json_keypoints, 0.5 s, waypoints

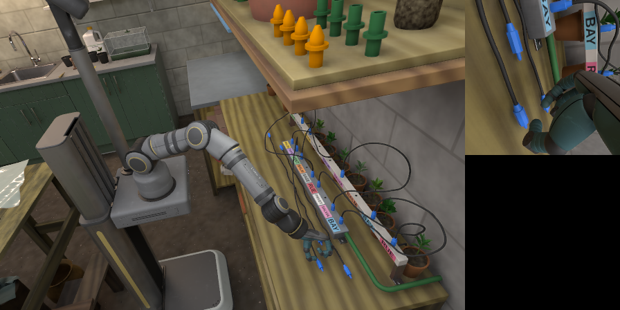R 553 -402 29, 2 -53 -85, 100 4 0, 11, tips 15 23 90, 15 56 92, 6 37 62. Base. Camera 316 -849 814, 5 80 -60, 98 -16 -13
{"arm": {"points": [551.3, -338.0, 131.0, 538.0, -402.2, 29.4, 568.9, -401.1, 29.3], "thumb": [14.7, 22.9, 90.2], "index": [14.9, 56.0, 91.7], "middle": [5.5, 37.0, 62.1]}, "base": [0.0, 0.0, 0.000]}

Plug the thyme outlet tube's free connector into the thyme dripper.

{"arm": {"points": [549.7, -338.0, 103.5, 536.2, -402.9, 2.3, 567.1, -402.0, 2.3], "thumb": [14.8, 22.8, 90.2], "index": [14.9, 55.9, 91.7], "middle": [5.5, 37.0, 62.3]}, "base": [0.0, 0.2, 0.000]}
